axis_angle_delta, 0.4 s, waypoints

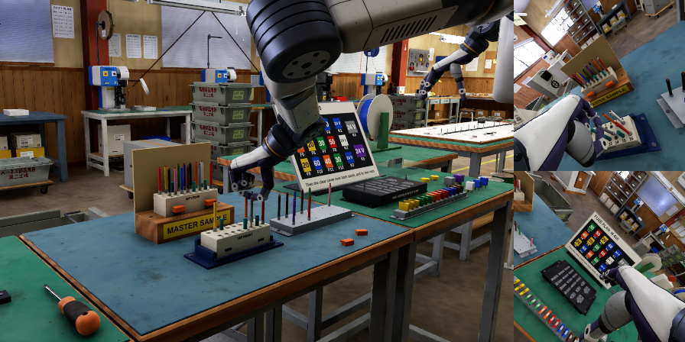R 356 -471 322, 0 0 -100, 100 0 0, 96, tips 15 -12 123, 21 106 124, 4 106 125, -13 107 122, -28 104 102. L 551 204 109, 12 0 -99, -99 -5 -12, 0, tips 18 -38 106, 19 -53 108, 7 -45 62, -10 -43 56, -22 -42 51. Base. Camera -24 963 372, 58 -79 -20, -80 -59 2

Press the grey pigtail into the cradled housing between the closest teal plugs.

right position: 0.0 0.0 0.0
left position: 0.0 0.1 1.0; rotation: 0.39 0.92 -0.04 0.2; thumb: 0.3 -1.5 -0.8; index: 0.3 1.4 -0.9; ring: 0.0 0.0 0.0; little: 0.0 0.0 0.0
base: 0.0 0.0 0.0
